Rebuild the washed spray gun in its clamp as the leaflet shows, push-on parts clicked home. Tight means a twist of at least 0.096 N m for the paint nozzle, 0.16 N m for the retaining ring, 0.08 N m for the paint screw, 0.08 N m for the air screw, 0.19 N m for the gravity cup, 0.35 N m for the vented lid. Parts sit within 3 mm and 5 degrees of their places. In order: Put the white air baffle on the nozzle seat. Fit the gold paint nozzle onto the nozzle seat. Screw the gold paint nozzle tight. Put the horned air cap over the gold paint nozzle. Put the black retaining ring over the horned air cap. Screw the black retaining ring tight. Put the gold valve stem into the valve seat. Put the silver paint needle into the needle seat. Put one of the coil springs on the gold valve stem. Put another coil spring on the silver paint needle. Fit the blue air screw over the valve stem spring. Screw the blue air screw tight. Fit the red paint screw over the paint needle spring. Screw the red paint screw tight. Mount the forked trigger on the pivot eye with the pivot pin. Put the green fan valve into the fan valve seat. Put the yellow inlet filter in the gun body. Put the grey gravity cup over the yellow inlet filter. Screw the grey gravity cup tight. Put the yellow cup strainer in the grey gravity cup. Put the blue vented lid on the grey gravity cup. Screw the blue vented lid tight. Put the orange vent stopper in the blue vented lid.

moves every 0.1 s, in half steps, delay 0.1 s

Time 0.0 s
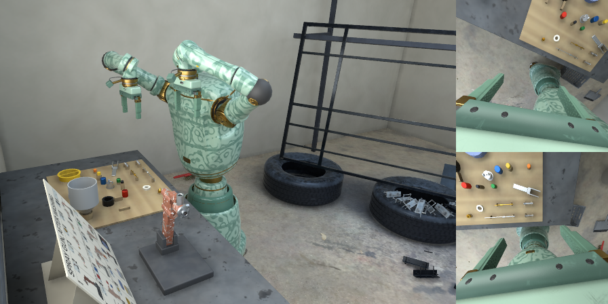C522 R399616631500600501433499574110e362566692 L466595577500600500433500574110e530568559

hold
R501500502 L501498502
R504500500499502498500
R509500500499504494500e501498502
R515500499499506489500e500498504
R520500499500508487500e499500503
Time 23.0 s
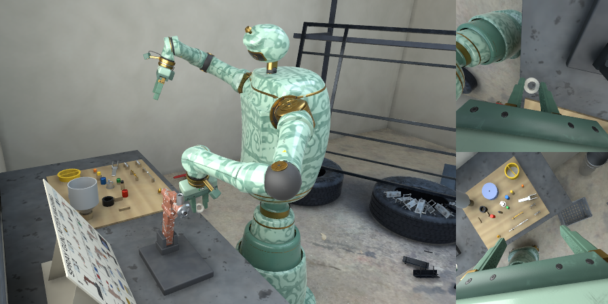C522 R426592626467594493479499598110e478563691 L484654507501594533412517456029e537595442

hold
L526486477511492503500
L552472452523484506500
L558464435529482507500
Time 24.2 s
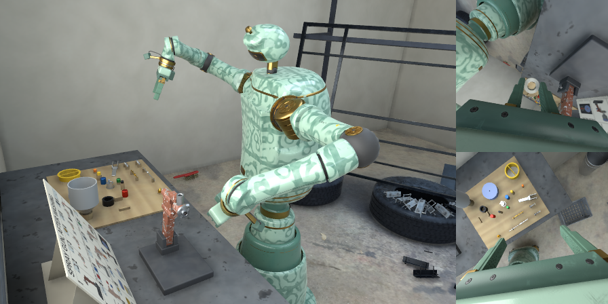C522 R426592626467594493479500598110e478563691 L502637468478566572426536444029e578571441

L491466410532486501500
L476468416532488501500
L459470422534488500500
L441476445533490498500
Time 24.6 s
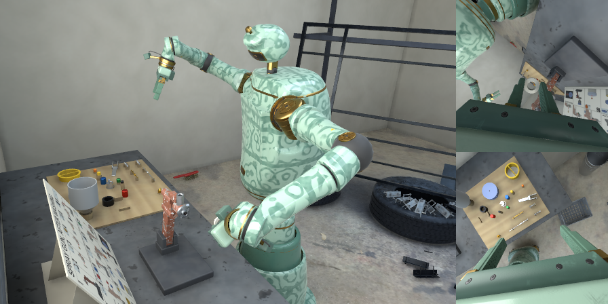C522 R426592626467594493479500598110e478563691 L499629448470547583430549447029e569579439

L431482469533490498500
L437486488534490500500
L451490501531492499500
L474496507520496499500
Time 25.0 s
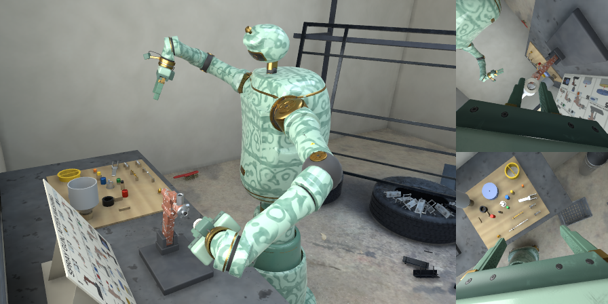C522 R426592626467594493479500598110e478563691 L486625440463526589434561456029e554589438

L491498505508498498500
L499500503
L501500502500500500500
L499498503
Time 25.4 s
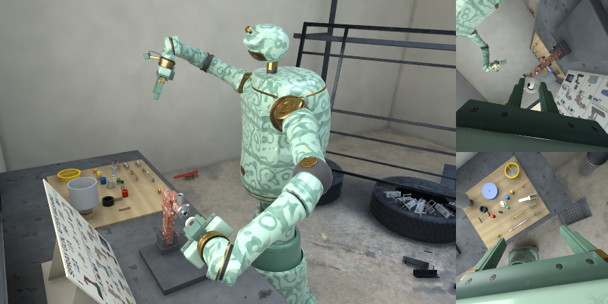C522 R426592626467594493479500598110e478563691 L483625441462520590436564459029e553590438

L493490508502500499500
L488484516
L485488524e500488496
L485496526501500502500
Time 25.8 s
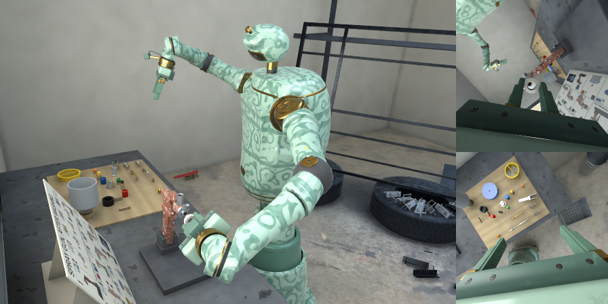C522 R426592626467594493479500598110e478563691 L482623444463520591436565459029e554589438

L486498521
L491500514
L496500509
L496500509
